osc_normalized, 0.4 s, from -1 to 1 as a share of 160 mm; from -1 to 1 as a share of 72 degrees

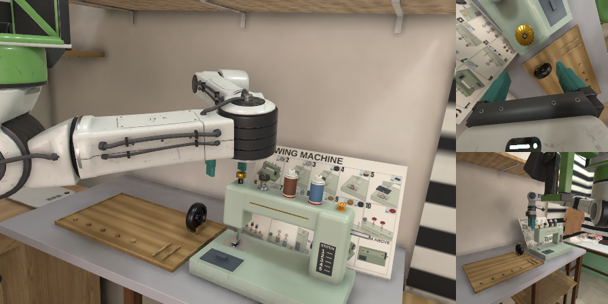R 876 -7 231, -1 0 -100, -96 29 0, 94. Base. Camera 126 -556 540, 78 57 -27, 60 -79 6

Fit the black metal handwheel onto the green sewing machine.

[-0.003, 0.264, -0.281, 0.003, 0.000, 0.223, -1.00, 0.000, 0.000, 0.000]
